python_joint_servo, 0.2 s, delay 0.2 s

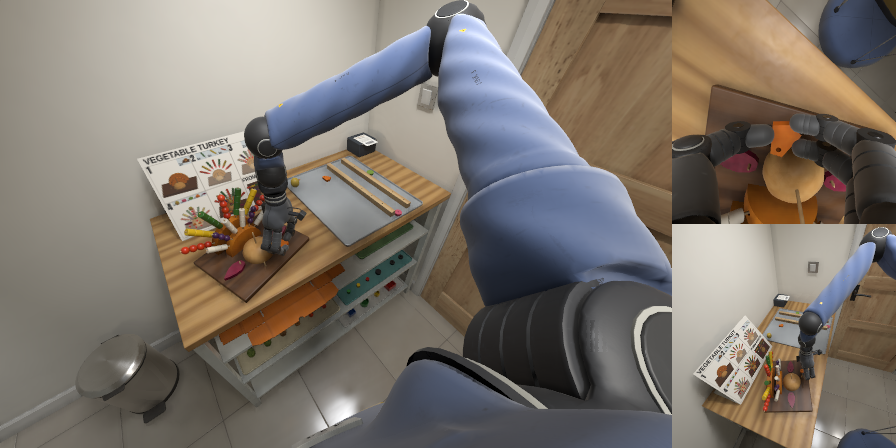R joints 110 37 -121 116 -64 8 37, 667 -173 63, -4 4 -100, -63 77 6, 17, tips 0 -22 158, 15 15 160, -15 20 161. Torso joints 707. Base. Camera 127 -47 666, 62 -37 -69, -51 -86 0
arm.servo_j([1.915, 0.643, -2.118, 2.032, -1.124, 0.144, 0.653])
arm.gripper.move(0.017)
arm.move_thumb(0.000, -0.022, 0.158)
arm.move_index(0.015, 0.015, 0.160)
arm.move_middle(-0.015, 0.020, 0.161)
torso.move(0.707)
base.move(0.000, 0.000, 0.000)

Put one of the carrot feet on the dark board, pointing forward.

arm.servo_j([1.896, 0.632, -2.117, 2.031, -1.111, 0.134, 0.617])
arm.gripper.move(0.003)
arm.move_thumb(0.000, -0.019, 0.157)
arm.move_index(0.015, 0.012, 0.158)
arm.move_middle(-0.015, 0.014, 0.157)
base.move(0.000, 0.000, 0.001)
